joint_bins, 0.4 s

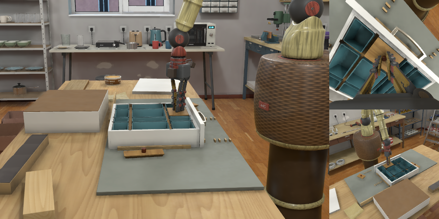R joints 21 22 44 92 -1 21 -44, 498 -177 103, 0 -1 -100, -40 92 -1, 13. Torso joints 364. Base. Camera 1141 1201 509, -38 -89 -27, -92 39 0

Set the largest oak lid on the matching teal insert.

128 128 128 128 128 128 128 51 128 128 128 128
